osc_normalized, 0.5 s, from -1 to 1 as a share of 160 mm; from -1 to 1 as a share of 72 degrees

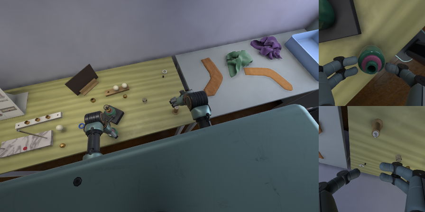R 438 -217 214, 53 3 -85, -30 94 -15, 36, tips 0 -31 131, 12 22 131, -12 22 131. L 388 223 58, -2 -1 -100, -81 -58 2, 51, tips 0 33 130, 12 -34 130, -12 -34 130. Base. Camera 110 -16 904, 40 -11 -91, -26 -97 0

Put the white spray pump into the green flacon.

[0.000, 0.001, -0.009, 0.001, 0.004, 0.000, 0.61, 0.000, 0.037, -0.002, 0.000, -0.006, 0.002, 0.000, -0.006, 0.002, 0.002, -0.002, 0.009, 0.000, 0.000, 0.000, 0.22, 0.000, 0.000, 0.000, 0.000, 0.007, 0.006, 0.000, 0.012, 0.000, 0.000, 0.000, 0.000]
